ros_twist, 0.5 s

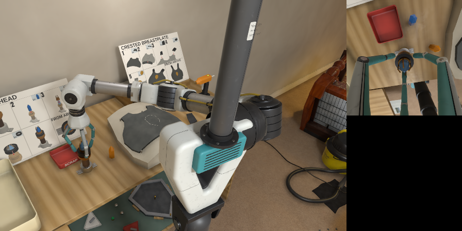R 550 201 917, 0 0 -100, -52 -85 0, 60, tips 0 -37 199, 31 18 200, -31 18 199. Camera -388 365 1800, 67 -44 -60, -50 -86 7

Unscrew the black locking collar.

twist: {linear: {x: 0.001, y: -0.001, z: 0.001}, angular: {x: 0.01, y: -0.01, z: -2.07}}
gripper: {position: 0.060}
thumb: {thumb_x: 0.000, thumb_y: 0.000, thumb_z: 0.000}
index: {index_x: 0.000, index_y: 0.000, index_z: 0.000}
middle: {middle_x: 0.000, middle_y: 0.000, middle_z: 0.000}
